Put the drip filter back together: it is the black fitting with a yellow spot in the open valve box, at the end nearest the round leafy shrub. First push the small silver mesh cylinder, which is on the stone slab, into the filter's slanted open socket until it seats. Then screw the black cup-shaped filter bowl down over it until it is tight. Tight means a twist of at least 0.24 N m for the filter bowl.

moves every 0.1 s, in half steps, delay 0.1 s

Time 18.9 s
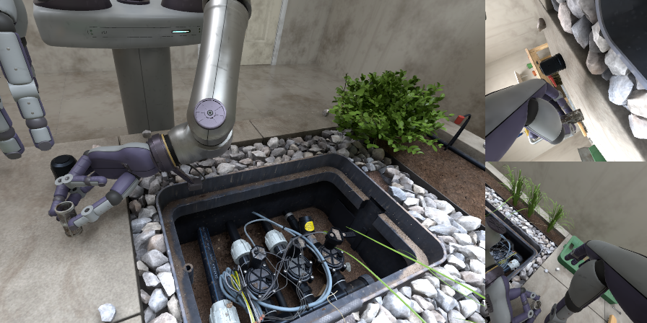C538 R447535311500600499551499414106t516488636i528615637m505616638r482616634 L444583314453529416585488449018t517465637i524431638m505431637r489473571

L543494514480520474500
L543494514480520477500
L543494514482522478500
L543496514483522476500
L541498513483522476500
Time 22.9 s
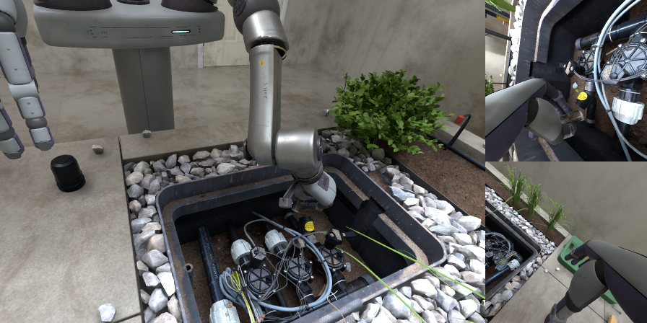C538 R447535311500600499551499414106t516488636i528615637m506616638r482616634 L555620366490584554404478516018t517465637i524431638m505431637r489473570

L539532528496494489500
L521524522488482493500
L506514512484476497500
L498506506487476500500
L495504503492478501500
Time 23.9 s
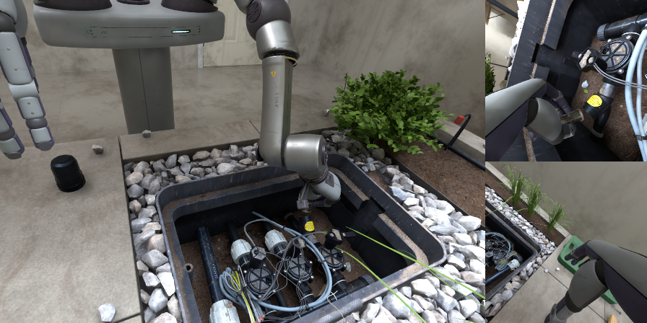C538 R447535311500600499551499414106t516488636i528615637m505616638r482616634 L560626372485590542401485496018t517465637i524431638m506431637r489473570

hold
L500504500500498500500
L502508504499494504500
L502510507498492506500
L502508504498494506500
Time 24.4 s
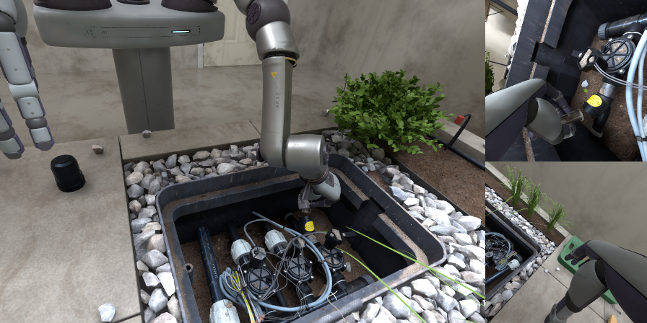C538 R447535311500600499551499414106t516488636i528615637m505616638r482616634 L560627372483590541402484494018t517465637i524431638m506431637r489473570

L499510504498496503500
L499512504497496500500
L500510503
L498512503499496502500
L498510503496494502500
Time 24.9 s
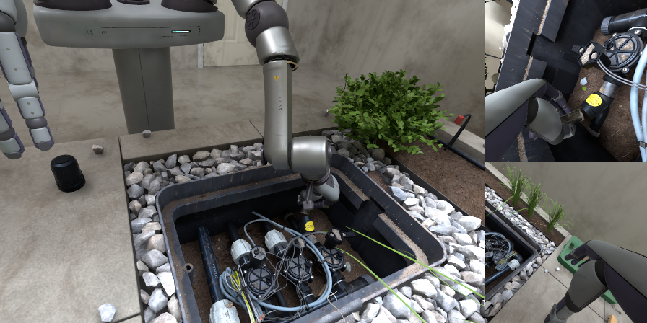C538 R447535311500600499551499414106t516488636i528615637m505616638r482616634 L560630373479590538402481490018t517465637i524431638m506431637r489473570

L498510503496494502500
L498508499496496502500
L499506494495494503500
L501502496493490505500
L502502497493488505500
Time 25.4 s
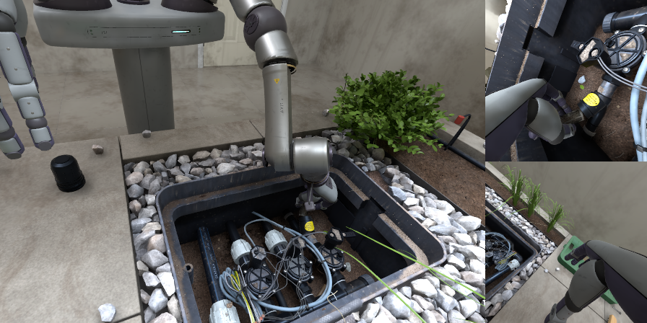C538 R447535311500600499551499414106t516488636i528615637m505616638r482616634 L559633373474591533404478485018t517465637i524431638m505431637r489473570

L505500497490490502500
L503500500490492500500
L502496501490492500500
L499500502492492501500
L502502501492490504500
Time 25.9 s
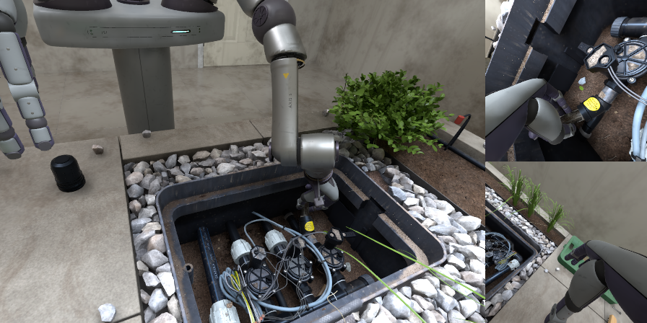C538 R447535311500600499551499414106t516488636i528615637m505616638r482616634 L560633372470593522406475479018t517465637i524431638m505431637r489473570

L500504500492490504500
L499506502493490505500
L500504500492492507500
L500502500
hold
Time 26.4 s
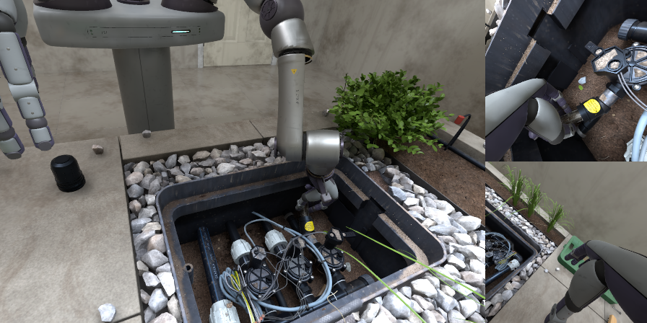C538 R447535311500600499551499414106t516488636i528615637m505616638r482616634 L560634372464593513409469473018t517465637i524431638m505431637r489473570

hold
L500500500500498500500
L500502500497496500500t503477492i499513496m500511495
L498504499494496501500t503475491i499514495m500512494
L498504499494496501500i499515495
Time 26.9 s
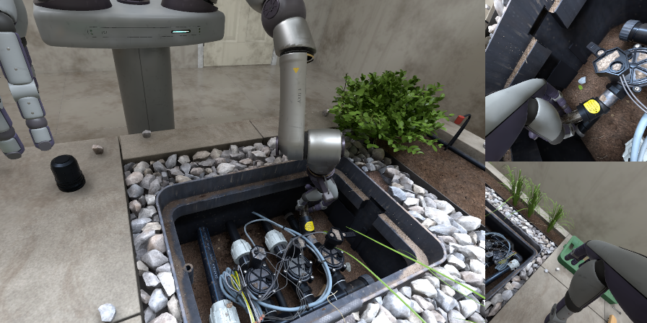C538 R447535311500600499551499414106t516488636i528615637m505616638r482616634 L559634372464593511409468472017t517465637i524431638m506432637r489473570

L498506499t503474491
L500504497498498499500
L500504497
L501504496497500500500
L499504494
